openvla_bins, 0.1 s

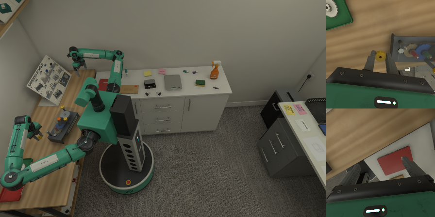R -745 -344 1779, 0 61 79, 28 -76 59, 110. L -900 208 1407, 0 61 79, 36 -74 57, 27. Base. Camera 1406, 0 -61 -79

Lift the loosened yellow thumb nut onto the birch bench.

128 128 128 128 128 128 255 127 136 134 129 151 159 0 128 128 128
